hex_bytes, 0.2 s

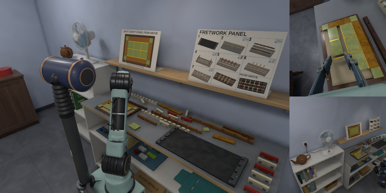R -241 646 1173, -36 87 34, 68 0 73, 49. Base. Camera 694, -2 43 90, 100 4 0

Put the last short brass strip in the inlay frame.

7B4800887800800800B95800800800
